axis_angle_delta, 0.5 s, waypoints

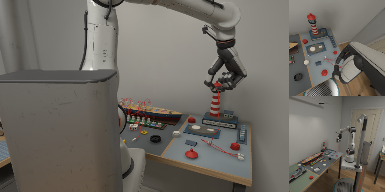R 348 -384 304, 3 42 -91, 35 -85 -38, 0, tips 25 52 155, 26 80 157, 9 64 90, -14 61 80, -31 59 73. Base. Camera -491 -192 534, 95 11 -29, 11 -99 -2

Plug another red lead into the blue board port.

position: -0.8 2.1 11.6; rotation: -0.89 -0.44 0.12 12.0; thumb: 0.1 0.5 -0.2; index: 0.1 -0.5 -0.3; middle: 0.0 0.0 0.0; ring: 0.0 0.0 0.0; little: 0.1 0.0 0.1
base: 0.0 0.0 0.0
